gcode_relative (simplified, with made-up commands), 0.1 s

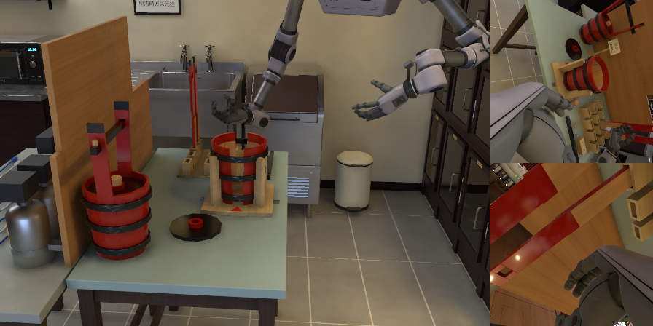R 299 -433 262, 56 -4 83, 70 -52 -50, 33, tips 15 23 124, 23 71 125, 5 70 125, -11 40 66, -27 38 59. L 278 163 362, -30 -95 -8, -72 17 67, 96, tips 15 12 123, 26 -105 124, 5 -106 125, -16 -106 122, -40 -102 103. Base. Camera 1931 800 795, -77 -52 -37, -56 83 0

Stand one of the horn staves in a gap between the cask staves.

T1 G91 G1 X-16.3 Y-12.6 Z-4.9 A-5.5 B3.5 C0.3 S33.0
